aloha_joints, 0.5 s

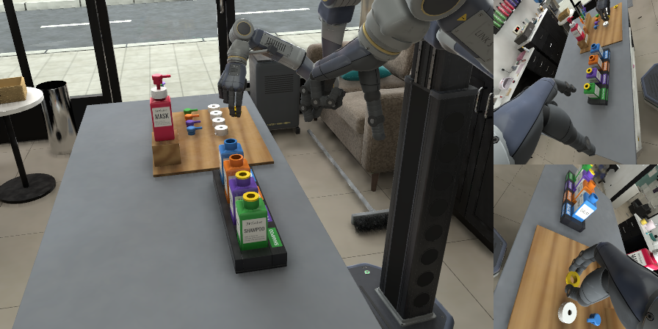R joints 83 21 -60 107 57 -102 -68, 376 -268 107, 6 -3 -100, 44 90 0, 23, tips 15 27 124, 23 64 125, 7 66 126, -10 43 56, -22 42 51. L joints 85 82 -55 77 110 -108 -60, 381 447 351, 0 0 -100, -48 87 0, 96, tips 15 12 123, 23 -106 124, 6 -106 125, -10 -40 66, -21 -39 60. Torso joints 647. Base. Camera 683 1043 627, -22 -86 -46, -96 26 -3
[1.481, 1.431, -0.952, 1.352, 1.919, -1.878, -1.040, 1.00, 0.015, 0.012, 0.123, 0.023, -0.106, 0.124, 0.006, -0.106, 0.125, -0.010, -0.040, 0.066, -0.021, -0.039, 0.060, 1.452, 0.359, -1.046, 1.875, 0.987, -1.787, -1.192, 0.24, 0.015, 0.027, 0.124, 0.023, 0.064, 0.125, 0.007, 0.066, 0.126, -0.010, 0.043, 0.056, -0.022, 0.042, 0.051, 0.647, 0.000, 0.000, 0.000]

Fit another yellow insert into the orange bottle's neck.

[1.480, 1.432, -0.951, 1.351, 1.919, -1.878, -1.040, 1.00, 0.015, 0.012, 0.123, 0.023, -0.106, 0.124, 0.005, -0.106, 0.125, -0.010, -0.040, 0.066, -0.021, -0.039, 0.061, 1.130, 0.373, -1.137, 2.037, 0.817, -1.617, -0.795, 0.09, 0.016, 0.037, 0.122, 0.023, 0.060, 0.124, 0.006, 0.060, 0.124, -0.010, 0.043, 0.056, -0.021, 0.042, 0.051, 0.647, 0.000, 0.000, 0.000]
